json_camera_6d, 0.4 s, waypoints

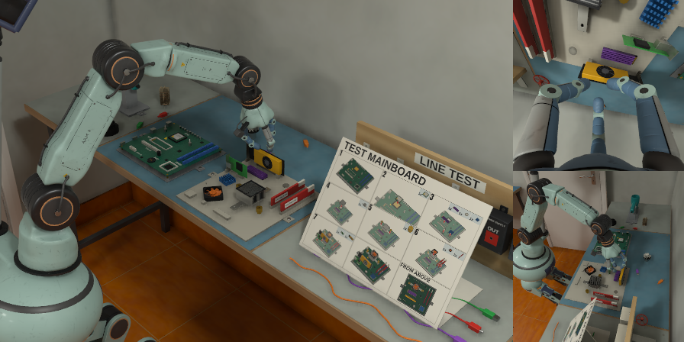R 26 -78 2034, 24 72 65, -46 -51 73, 30, tips 0 -23 147, 20 11 146, -20 12 147. Base. Camera 1148, 0 -84 -54
{"arm": {"position": [0.026, -0.078, 2.034], "rotation": [-0.856, 0.475, -0.204, -0.456, -0.507, 0.732], "gripper": 0.030, "thumb": [0.000, -0.023, 0.147], "index": [0.020, 0.011, 0.146], "middle": [-0.020, 0.012, 0.147]}, "base": [0.000, 0.000, 0.000]}

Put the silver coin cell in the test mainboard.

{"arm": {"position": [0.076, -0.033, 2.017], "rotation": [-0.990, 0.105, -0.095, -0.137, -0.542, 0.829], "gripper": 0.030, "thumb": [0.000, -0.023, 0.147], "index": [0.020, 0.012, 0.147], "middle": [-0.020, 0.011, 0.147]}, "base": [-0.001, 0.000, 0.000]}
